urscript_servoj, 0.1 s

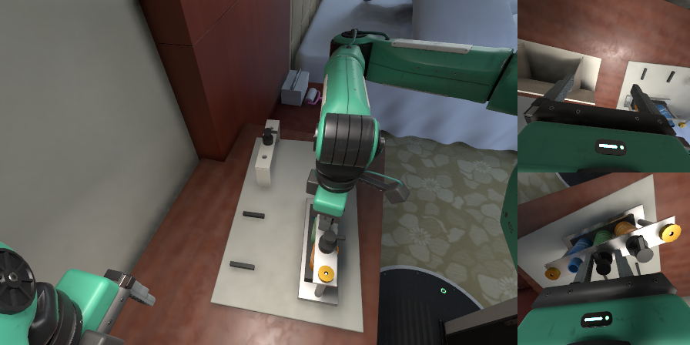R joints 82 27 -78 121 -92 100 100, 438 -51 946, -1 0 -100, 13 99 0, 42. L joints 97 39 -81 83 94 -104 45, 663 252 1061, 0 0 -100, 0 -100 0, 110. Torso joints 578. Camera 472 228 1414, 22 -59 -78, -96 -26 -7
servoj([1.4267, 0.4797, -1.3664, 2.1080, -1.6027, 1.7490, 1.7425]) # right
rq_move(159) # right
servoj([1.6910, 0.6875, -1.4060, 1.4496, 1.6337, -1.8204, 0.7783]) # left
rq_move(0) # left
set_torso([0.578])

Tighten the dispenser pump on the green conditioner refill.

servoj([1.4310, 0.4808, -1.3719, 2.1091, -1.6003, 1.7445, 1.7436]) # right
rq_move(158) # right
servoj([1.6891, 0.6894, -1.4064, 1.4534, 1.6329, -1.8184, 0.7800]) # left
set_torso([0.580])
